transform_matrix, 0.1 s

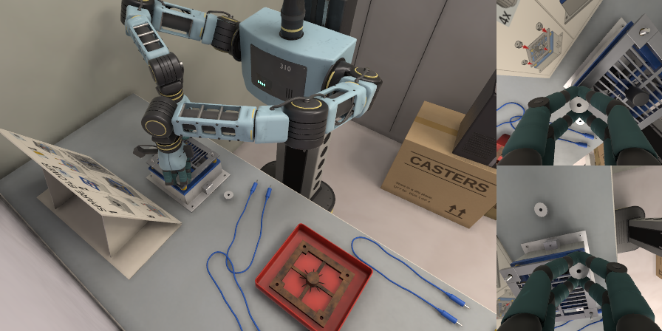R 392 -145 109, 0 0 -100, -98 20 0, 0, tips 19 -3 130, 19 4 131, -19 3 130, -19 -4 129. L 514 -22 110, 0 0 -100, -77 -64 0, 0, tips 19 4 130, 19 -8 131, -19 -5 130, -19 6 130. Base. Camera 786 460 806, -47 -41 -78, -63 78 -3
right matrix: -0.197 -0.980 0.005 0.392 -0.980 0.197 0.005 -0.145 -0.005 -0.004 -1.000 0.109; gripper: 0.000; thumb: 0.019 -0.003 0.130; index: 0.019 0.004 0.131; middle: -0.019 0.003 0.130; ring: -0.019 -0.004 0.129
left matrix: 0.641 -0.767 0.001 0.514 -0.767 -0.641 0.003 -0.022 -0.002 -0.003 -1.000 0.110; gripper: 0.000; thumb: 0.019 0.004 0.130; index: 0.019 -0.008 0.131; middle: -0.019 -0.005 0.130; ring: -0.019 0.006 0.130
base: 0.000 0.000 0.000

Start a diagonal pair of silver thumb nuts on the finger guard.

right matrix: -0.781 -0.624 0.006 0.393 -0.624 0.781 0.001 -0.145 -0.005 -0.003 -1.000 0.109; thumb: 0.018 0.004 0.127; index: 0.019 -0.008 0.124; middle: -0.019 -0.009 0.124; ring: -0.019 0.005 0.125
left matrix: -0.002 -1.000 0.002 0.514 -1.000 0.002 0.003 -0.022 -0.003 -0.002 -1.000 0.109; thumb: 0.019 -0.004 0.127; index: 0.019 0.005 0.125; middle: -0.019 0.005 0.125; ring: -0.019 -0.005 0.124
